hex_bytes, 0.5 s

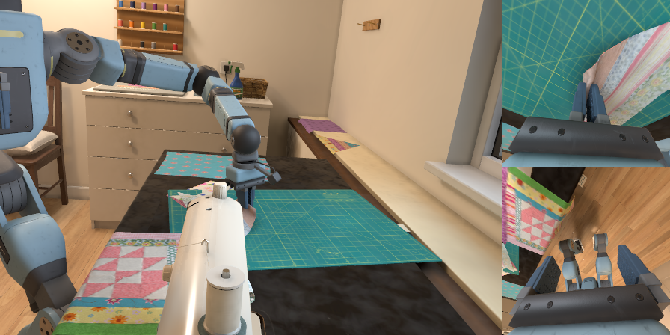R -366 119 491, 0 100 0, -67 0 -75, 94. L 16 401 996, 7 100 3, -81 8 -58, 7. Camera 447, 2 29 96, 100 -8 0

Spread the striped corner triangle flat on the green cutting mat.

800802800800800801000B0041C865A2A86CADFF52
